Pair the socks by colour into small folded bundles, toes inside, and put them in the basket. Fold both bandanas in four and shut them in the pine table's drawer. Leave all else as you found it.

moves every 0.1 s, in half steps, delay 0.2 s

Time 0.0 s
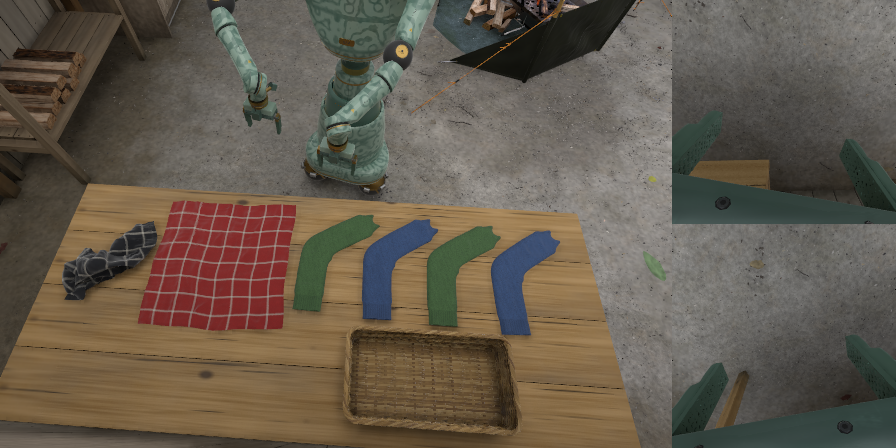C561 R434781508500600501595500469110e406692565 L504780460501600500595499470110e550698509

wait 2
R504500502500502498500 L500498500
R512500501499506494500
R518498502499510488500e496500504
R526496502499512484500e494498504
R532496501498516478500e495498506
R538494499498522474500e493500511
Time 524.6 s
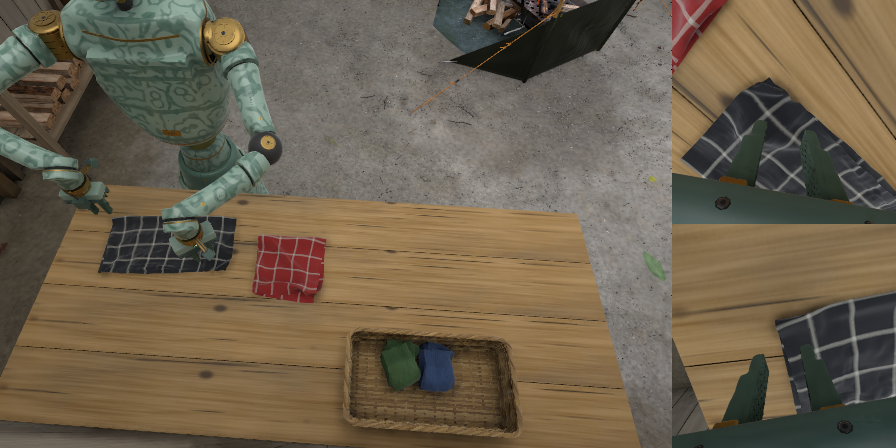C561 R321761402500600500600500504031e260678430 L408759364500600501415500447032e455702419

R500500500
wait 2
R502498500 B500500499
R504498499 B500500497
R507498497500498500500 B500500495
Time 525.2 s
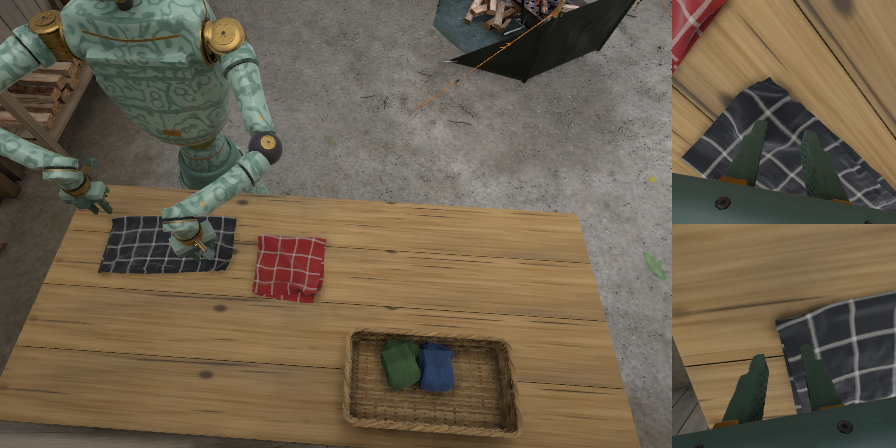C561 R321761402500600500600500504031e260678430 L408758364500600501415500447032e455702419

R509500496 B500500494
R511500496500496500500 B500500492
R515500495500496500500 B500500490
R517498494500494500500 B500500488
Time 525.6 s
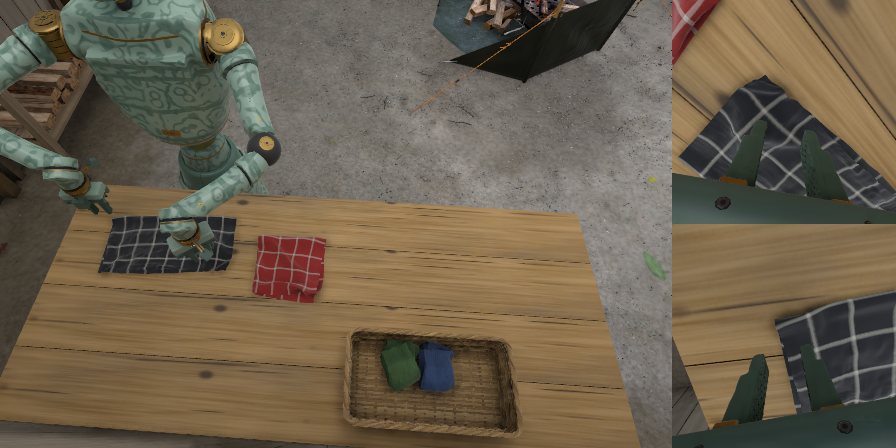C561 R321761402500600500600500503031e260678430 L406758364500600501415500448032e454702418

R519498492500494500500 B500500487
R521500491500494500500 B500500485
R524500490500494500500 B500500484
R526498489500494500500 B500500482
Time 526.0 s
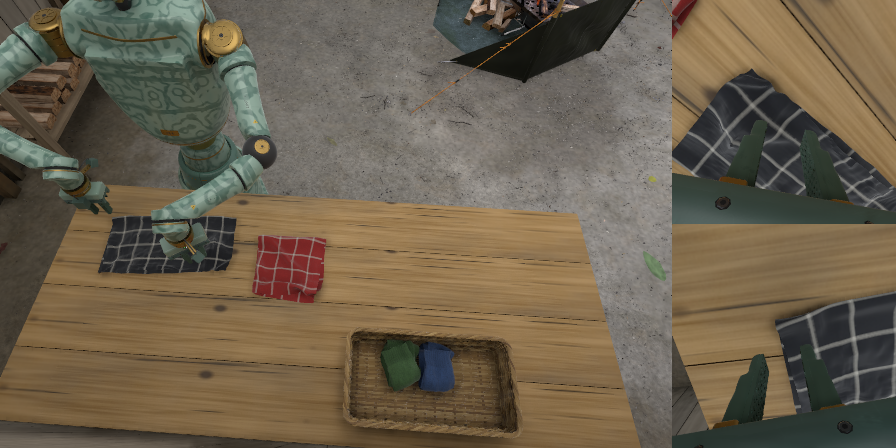C561 R321761402500600500600500504031e261679432 L401758362500600501413500450032e451702415

R528498488500492500500 B500500481
R530500490500492500500 B500500480
R530500489498492501500 B500500479
R532498488497490499500 B500500477
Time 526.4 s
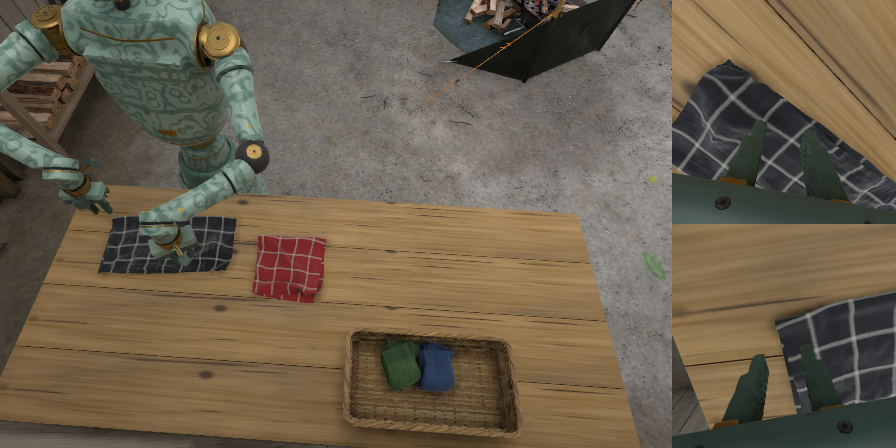C561 R321761402500600501600500504031e262679435 L393758361500600501410500456032e445702410

R533498485499490498500 B500500476
R535500486500492500500 B500500476
R537500484500490500500 B500500476
R537498484500490500500 B500500476
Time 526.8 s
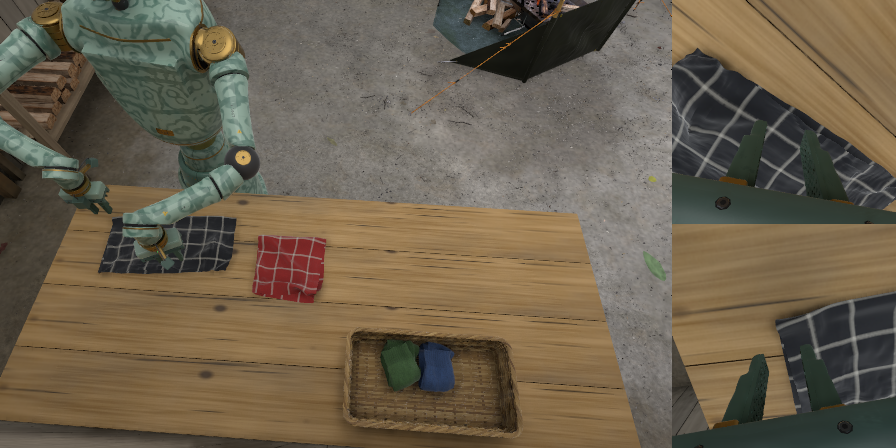C561 R321761402500600500600500504031e263680437 L384758360500600501408500461032e440702406

R535498486500490500500 B500500475
R536498487500490500500 B500500475
R535498486500490500500 B500500475
R537500485500490500500 B500500475
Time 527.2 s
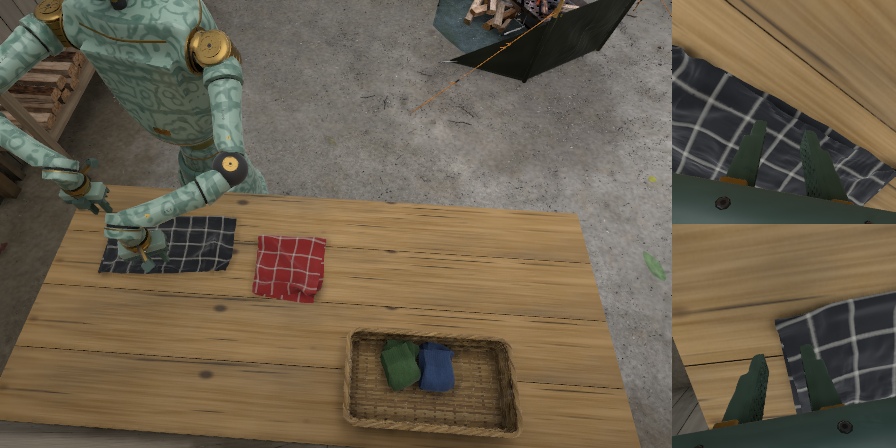C561 R321761402500600500600500504031e265681440 L374758359500600501405500468032e432702401

R535500485498490501500 B500500475
R536500486497490499500 B500500475
R535498485499492498500 B500500476
R533498486500492500500 B500500477
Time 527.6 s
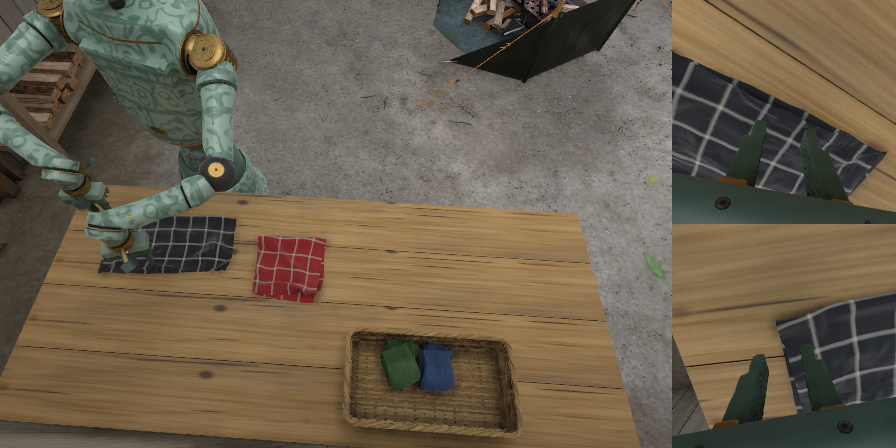C561 R321761402499600500600500504031e267682444 L363759359500600501403500475032e425702397

R533498485500490500500 B500500478
R532498487500490500500 B500500479
R529498489500492500500 B500500479
R527500490500494500500 B500500481
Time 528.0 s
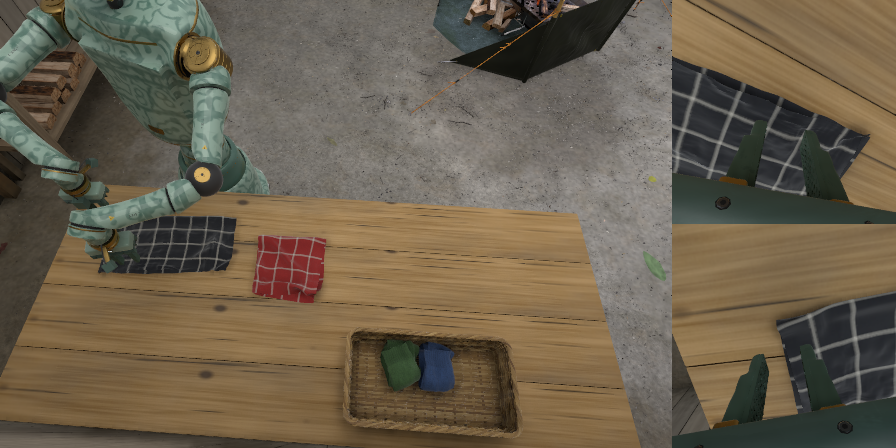C561 R321761402500600500600500503031e269683448 L353759359500600501402500481032e417702393

R525500490500494500500 B500500482
R525500490500494500500 B500500484
R523498491499494498500 B500500485
R518498491497494500500 B500500487
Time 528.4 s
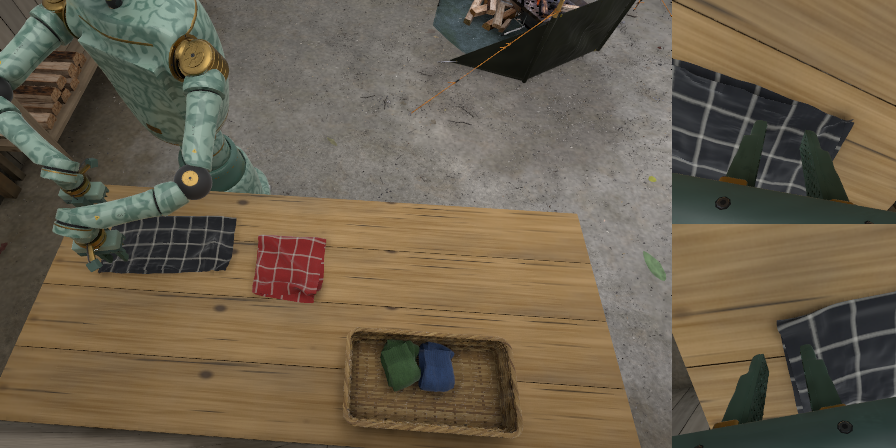C561 R320761402500600501600500503031e272684451 L344759361500600501401500487032e409702390

R515498494498496501500 B500500489
R514500495500496500500 B500500490
R512500496 B500500492
R510498497500498500500 B500500494
